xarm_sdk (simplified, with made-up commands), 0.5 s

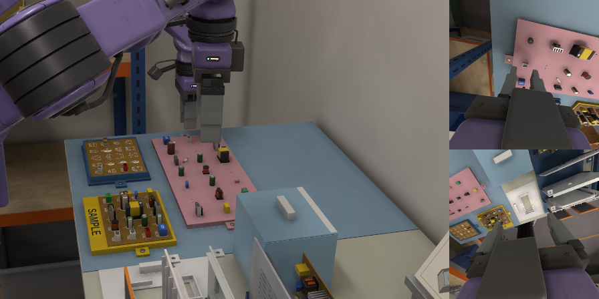R 413 -240 1115, 0 0 -100, -28 -96 0, 94. L 570 309 865, -1 0 -100, -9 -100 0, 31. Base. Camera 106 -1045 1484, 35 83 -44, 93 -36 4
right.set_servo_cartesian([412.9, -240.1, 1115.1, 180.0, -0.1, -16.2])
right.set_gripper_position(850)
left.set_servo_cartesian([570.0, 308.8, 865.4, -179.8, 0.5, -5.3])
left.set_gripper_position(281)
base.move(0.0, 0.0, 0.0)

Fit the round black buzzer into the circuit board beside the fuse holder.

right.set_servo_cartesian([412.8, -240.1, 1115.1, 180.0, 0.0, -16.2])
left.set_servo_cartesian([628.7, 300.5, 837.7, -179.9, 0.0, -5.4])
base.move(0.1, 0.0, 0.0)
